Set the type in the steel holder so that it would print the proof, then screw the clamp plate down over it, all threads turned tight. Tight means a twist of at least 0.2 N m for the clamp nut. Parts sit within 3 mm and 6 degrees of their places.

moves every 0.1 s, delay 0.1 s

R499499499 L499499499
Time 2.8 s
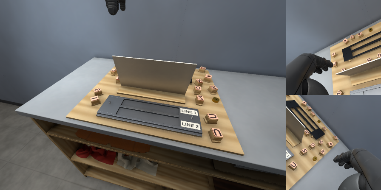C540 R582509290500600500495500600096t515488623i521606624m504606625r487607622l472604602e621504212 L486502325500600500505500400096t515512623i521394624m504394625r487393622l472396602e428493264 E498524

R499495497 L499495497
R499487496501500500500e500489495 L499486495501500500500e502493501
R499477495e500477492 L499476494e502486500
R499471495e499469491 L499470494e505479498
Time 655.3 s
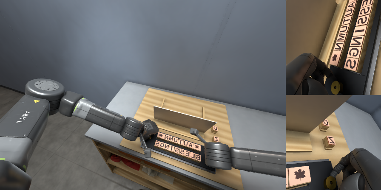C543 R579646301500600500580500559014t515527624i516567625m506545563r490541557l478542551e627574262 L507645326487598516420499440013t516473624i516432625m507456565r491459558l478459553e420564316 E507542

R500499500500440500500 L501499502501440500500t500502500m500501502r500500502l500500501e547529502
R499499499500440500500t500498500m500499502r500500502l500499501 L501499502501440500500i500499500m500501505r500501504l501502503e551523501
R498499499501444501500m500499503 L500500501500444500500t500502500m500500506r500501504l501502503
R498499499501453501500t500499500l500500501 L499499501500453501500m500499505r499500504l501501503
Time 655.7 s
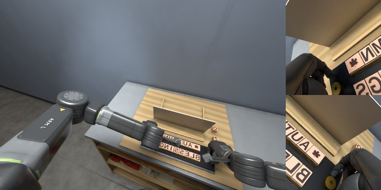C543 R579646302501600499510501600016t515525624i516568625m506544564r490541558l478541552e635563242 L507646327480598501491500400015t516475624i516431625m507457569r491460561l479461555e436577317 E507542

R498499499500461501500l500500501 L498499500500462501500i499499500m500499504r499499503l500500502e528514495
R499499500500466501500t500501500m500500508r500499507l501498508 L498499501501467501500t499500500i499500500r500500503l500500503e526502498
R499499501500476501500t500505500i499497500m500500508 L499499501501475500500t499496500i499503500r500500502e520494501
R500498501501486500500l501499505 L500499501500485500500i500504500
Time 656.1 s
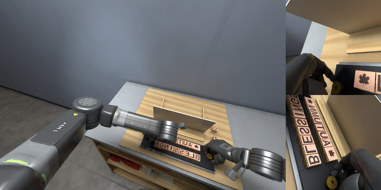C543 R578646301500600500457500590016t515525624i516568625m506543571r491540563l478539557e637559232 L507646327481598491543500410017t515476624i515431625m507456574r490460565l479461559e448583315 E507542

R499499500500500500500 L499500499500500500500i500504500e505490503
R499499499500512500500i500499500 L499499498500513500500t500499500i500502500e498485505
R498499499500525500500t500506499i501495499m500500498r500501499l500500499e499508500 L499498499500526500500t501495499i501506499m500500499r500500498l500499499
R498499499500535500500t501510497i502490497m500500497r500500497l500500497 L499499498500535500500t501490498i502510498m500500497r500500497l501500497
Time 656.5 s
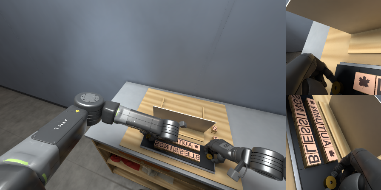C543 R578646301500600500461500592011t515529624i515566625m506543574r490540566l479539559e637559232 L507646327481598492539500408012t515472624i515434625m507456574r490460566l479461559e450579317 E507542

R499499500500541500500m500500497l501500497e497517513 L499499498500541500500i502510497r500500497l501500497
R499499500500547499500t503509498i501490498m500500497r500500497 L500499498500547500500t500490497i501510497m500500497r500500497l501499497
R499499500500553499500m500500497r500500497l501501498 L499499498500553500500m500500497r500500497l501500497
R499498500501557499500m500500497l500500498 L498499497500556499500m500500497r500500497l500500498
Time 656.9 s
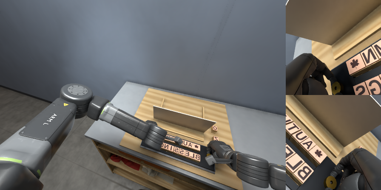C543 R578646302499600500531500595009t514530624i516564625m507544569r491540562l479539556e635568242 L507646327480598507468500405010t515471624i515436625m507456570r490460561l479460555e437569319 E507542

R499499500500558499500t502510497m500500497r500500497l500500498e479529553 L498499498499557499500m500500497r500500497l500500498e458473497
R499499500500557499500i501492498m500500497l500500498e475525552 L498499498499556500500
R500499500499557499500t502509498i501493498m500500497r499501497l500501498 L498499498500557500500t500490498m500500497r500499498l500499498e476462497
R500499499499555499500t503508498i501494498m500500497l500501498 L497499498499555499500
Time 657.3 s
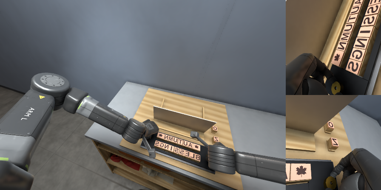C543 R579646302499600501591500542009t514530624i516564625m507544565r490540559l479540553e626579261 L507646326490598519409499458010t515470624i515436625m507456566r490460558l479460553e423557317 E507542

R499499499499552500500m500501498e479508532 L497499498499552499500m500500497r500499498e508457500
R499498499499536500500t503510498i500493498r500501499l500501499e487496525 L499499499499534499500
R500498499499516499500t503511497i501492498m500501499l500501499 L500498500500515499500t501491498i502511497m499499498r499499499l500499499
Ri501491498r500501499
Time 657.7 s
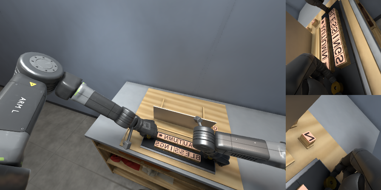C543 R578646301500600500600500492010t515530624i515564625m507545563r490541557l478541552e620581269 L507646326501598521400500507010t515470624i515436625m507456563r490459557l478459552e426543317 E507542

Rr500501499
R500498499500500500500r500501499 Lr500498499
hold
hold
Rt502510498i501492498r499501500 L500499498e499502500
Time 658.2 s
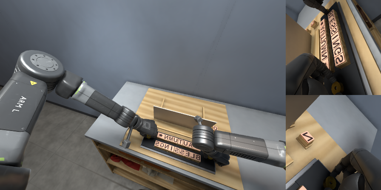C543 R579646301500600500600500492010t515530624i516564625m507545563r490542556l478542551e620581269 L507646326501598521400500507010t515470624i515436625m506455562r490457556l478459551e427543317 E507542

L501499498e498502500
Rt502509498i501493498 Le498502500
hold
Rt501507498i500495499 Li501509498
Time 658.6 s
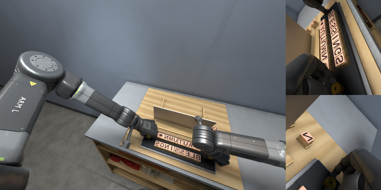C543 R579646301500600500600500492010t515530624i516564625m507545563r489543556l478542551e620581269 L507645326501598521400500507010t515471624i516436625m506455562r490457556l478459551e426544317 E507542

hold
R500499500500493500500t501504499i500497499 L500499498500493500500t501494499i501505499
R500499500500476500500t500501500i500499500 L501500498500476500500t500499500i500501500
R500499499500460500500t500499500i500501500e514483487 L501500499500460500500t500501500i500499500e478550495
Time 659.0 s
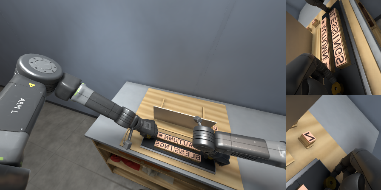C543 R579646301500600500600500500011t515529624i515565625m507545563r489543556l478542551e620581269 L507645326499598521400499500011t514472625i516436625m506455562r490457556l478459551e425546317 E507542

R499499499500450500500t500499500i501502500 L501499500500449500500i500498500
R500499499500444500500t500498500i501502500 L502498502501443500500t501502500i500498500e515545500
R500499499500441501500t499498500i500502500 L501499502501440500500t501502500i500498500
R500499499500440501500t499498500 L501499502501439500500i500498500e543535502
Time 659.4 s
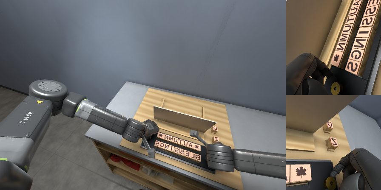C543 R579646302500600499575500566014t516527625i516567625m507545563r489543556l478542551e628573261 L508646326486598515425499434014t514474625i515434625m506455562r490457556l478459551e422566316 E507542

R499499499501440501500i500501500 L500499501501439500500t501502500m500501504r500501502l500501502e549526502
R498499499501440501500t500499500 L500499501501440500500m500501506r500503506l501502505e550523499
R499499499501448500500 L499499501501448501500t500501500i500499500m500500506r500501504l500501504
R499499499500458501500m500500501 L498499501500458501500m500500503r500501506e531517495
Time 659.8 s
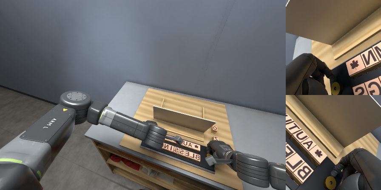C543 R578646302501600500493500600017t515525625i516568625m507545563r489543556l478542551e636561236 L507646327480598498507500400017t515476625i516431625m506456568r490459560l478460555e442580317 E507542

R498499500500465501500t500499500m500500502r500499501l500499501 L497500501500464501500m500500502r500501505l500500502e525511496
R498499501500470501500t500504500i500497500m500499511r501497510l501497508 L498500501500469500500t500495500i500504500m500501506r500501505l501501504e523500499
R499499501501479500500t500504499i500498499l501498508 L499499500500480500500
Rt500508498i500494498m500499506r500499505l501499504 Lt500498500i500501500r500500501e510490502
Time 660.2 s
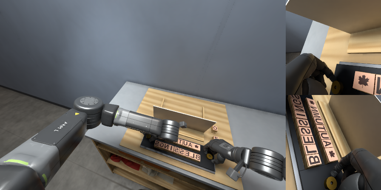C543 R578646302500600499455500589014t515527625i516567625m507544570r490540562l479539556e637559232 L507645327482598490546500411014t515473625i516432626m506457572r490460566l479461558e449582316 E507542

R499499499500505500500t501512497i501490498m500500497r500501498l500501498 L499499499500505500500t500496499i500504499m500499500r500500499e503486504
R499499499500518500500m500500497r500500497l501500497 L499499499500518500500t501492498i501508498m500500497r500500497l500499498e494483506
R499499499500529500500i501491498m500500497r500500497l501501497 L499500498500530500500t501491497i501510497l501500497
R499499500500537500500t501509498i501492498m500500497r500500497l501501498e498513509 L499499498500537500500t500493498i501508498m500500497r500500497l501499497
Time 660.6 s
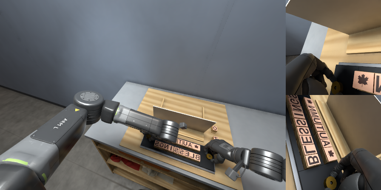C543 R578646302500600500466500594010t515529624i516565625m507543570r490540562l479539556e637559232 L507646327481598493534500406010t516470624i516434625m506457572r490460564l479461558e450577317 E507542

R499499500500544500500t500507498i500493498l500500498 L499499498500543500500t499492498i501509498m500500497r500500497l501499498e472486504
R499499500500551500500t500503499i500497499m500500497r500500497l500500498 L499499498500550500500t499490498i501510498m500500497r500500497l500500498
R500499500500555499500t500504499i500496499r500501498l500501498 L499499498500555500500m500500497r500500497l500500498e460476502
R500499500500557499500t501506499i501494499m500501498 L498499498500557499500t499490497m500500497r500500497l500500498
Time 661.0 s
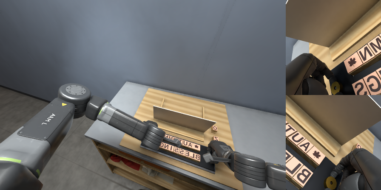C543 R578646302499600500539500592011t515528624i515565625m507544566r490540559l479540553e634568245 L507646327480598508461499408009t516470624i515435625m506457568r490460560l479460554e435568319 E507542

R500499499500558499500t501508498i501493498r499501499l500501499e477527554 L498499498500557499500m500500497l500499498e460469496
R500499499499558499500t501509498i501492498m500501498r499501499 L498499498500557499500t499491498i501508498m500500497r500499497l500499498
R500499499499557499500t501510498i501491498r500501498l500501499e474523541 L498499499500557500500e481460497
R500499499499554500500 L497499499499554500500m500499498l500499499e498458499
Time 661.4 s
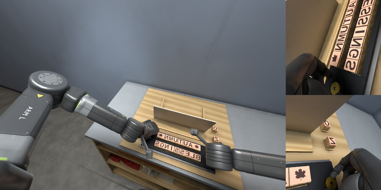C543 R579646302499600501590500544011t515529624i516565625m507545564r490542558l479541552e627576260 L507646326490598519410499456010t516471624i515435625m506457565r490459558l479459552e425559318 E507542

R500499499499541500500t501506499i501495499e483506524 L498499500499541499500t499494499i501505499e506468500
R500499499499506500500t500501500i500499500r500500501l500499500 L501499500499505499500t500499500i500501500m500500501r500500501
R500499499500472499500t500499500i500501500m500500501l500499501e510483494 L502499500500471499500t500501500i500499500l500501501e483540496
R500499498500451500500t500499500i500502500 L501499500500451500500t500500499i500498500
